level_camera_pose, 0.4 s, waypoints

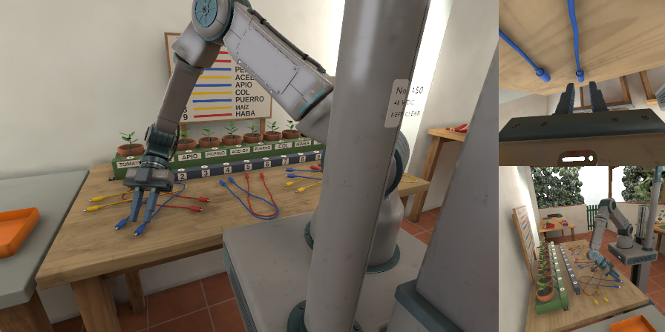R -262 330 497, -7 71 -70, 99 -1 -11, 24. Base. Camera 367, 0 36 93, 100 -1 0
R434583374493571430599499489024 B500500500

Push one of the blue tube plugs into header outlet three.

R434584374493571430599500490024
